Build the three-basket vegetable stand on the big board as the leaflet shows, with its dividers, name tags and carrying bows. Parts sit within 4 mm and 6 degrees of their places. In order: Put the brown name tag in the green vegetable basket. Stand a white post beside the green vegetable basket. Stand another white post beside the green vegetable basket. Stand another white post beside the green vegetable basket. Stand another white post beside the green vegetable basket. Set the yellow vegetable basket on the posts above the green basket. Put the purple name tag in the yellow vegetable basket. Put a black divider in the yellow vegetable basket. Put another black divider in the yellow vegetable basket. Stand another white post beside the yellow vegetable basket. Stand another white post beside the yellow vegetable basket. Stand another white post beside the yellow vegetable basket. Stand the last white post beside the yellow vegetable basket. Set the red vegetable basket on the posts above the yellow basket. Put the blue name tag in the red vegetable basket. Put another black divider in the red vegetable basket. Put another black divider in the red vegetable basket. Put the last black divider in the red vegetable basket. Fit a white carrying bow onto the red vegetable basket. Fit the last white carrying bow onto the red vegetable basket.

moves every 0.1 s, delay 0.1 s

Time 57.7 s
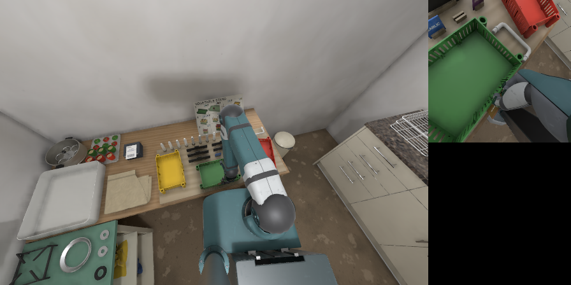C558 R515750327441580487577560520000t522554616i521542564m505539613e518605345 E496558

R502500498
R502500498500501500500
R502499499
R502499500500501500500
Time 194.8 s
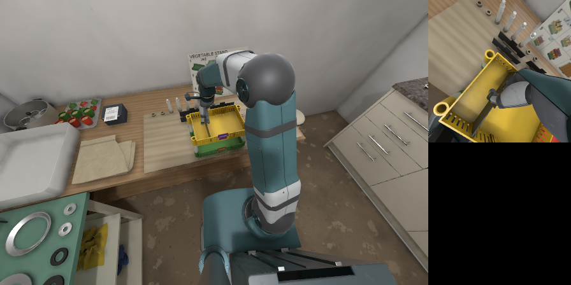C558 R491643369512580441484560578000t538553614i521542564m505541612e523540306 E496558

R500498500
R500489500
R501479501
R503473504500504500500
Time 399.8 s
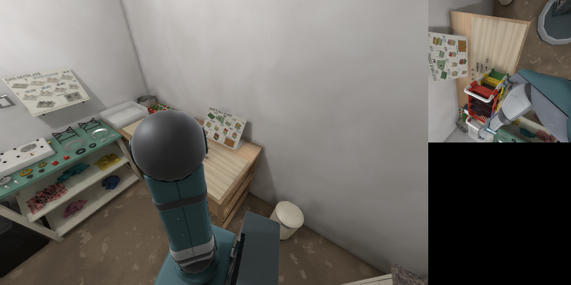C541 R459623401465509593516599496072t515488623i515605623m506544574e485533286 E431541

hold
hold
hold
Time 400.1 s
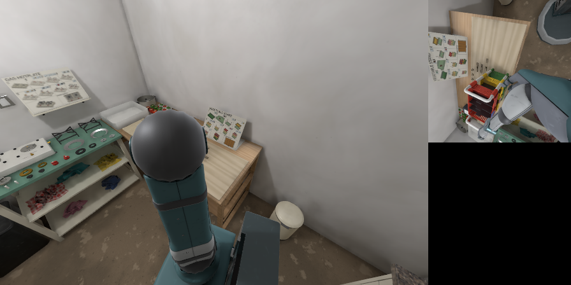C541 R459623401465509593516599496072t515488623i515605623m506544574e485533286 E431541

hold
hold
hold
hold
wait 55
done
